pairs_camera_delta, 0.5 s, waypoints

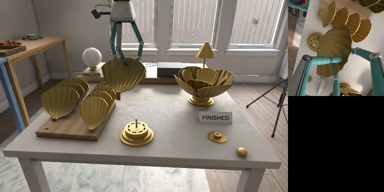R -67 -107 675, 0 91 43, 22 -42 88, 32, tips 0 10 190, 24 16 200, -24 15 201. Base. Camera 418, -1 -90 -43

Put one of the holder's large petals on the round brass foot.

position x=+68 y=+67 z=+32 rotation rx=-0.1 ry=+0.7 rz=+0.0 grip=-4 thumb thumb_x=+0 thumb_y=+18 thumb_z=-10 index index_x=-9 index_y=-19 index_z=-5 middle middle_x=+7 middle_y=-18 middle_z=-4 | base forward=+0 left=+0 turn_left=+0.0
